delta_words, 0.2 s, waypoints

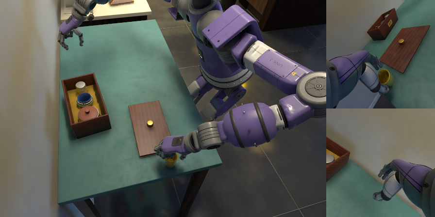R -400 667 921, 0 100 0, -93 0 -37, 51, tips 15 13 124, 24 80 125, 6 80 125, -10 40 66. L 65 750 393, 0 100 0, 97 0 -23, 61, tips 15 -9 124, 24 -85 125, 6 -85 125, -10 -41 66. Base. Camera 820, 3 77 63, 100 -4 0

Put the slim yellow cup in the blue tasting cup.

R close 1t500500500i500499500m500500500r500500499 L down 8 open 1t500500500i500500500m500500501r500500500 B500500500
